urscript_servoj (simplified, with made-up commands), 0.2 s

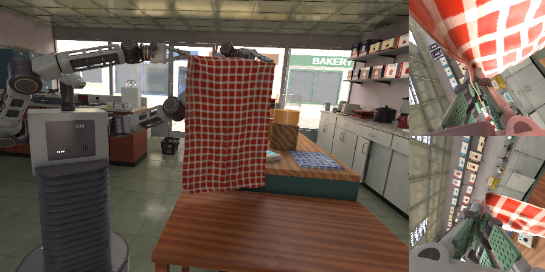R joints 138 -11 -89 60 -99 24 143, 491 411 1409, 52 86 1, 1 0 -100, 2. L joints 110 34 21 46 1 -81 -131, 618 775 1406, 94 27 -22, -25 9 -96, 2. Torso joints 158. Camera 1437 -129 1295, -80 56 -21, 56 83 5
right: servoj([2.4165, -0.1895, -1.5525, 1.0536, -1.7247, 0.4110, 2.4878])
right: rq_move(251)
left: servoj([1.9259, 0.5886, 0.3654, 0.8051, 0.0171, -1.4124, -2.2900])
left: rq_move(251)
set_torso([0.158])

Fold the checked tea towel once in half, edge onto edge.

right: servoj([2.4158, -0.1857, -1.5524, 1.0580, -1.7252, 0.4083, 2.4876])
right: rq_move(255)
left: servoj([1.9245, 0.5881, 0.3648, 0.8059, 0.0160, -1.4091, -2.2895])
left: rq_move(254)
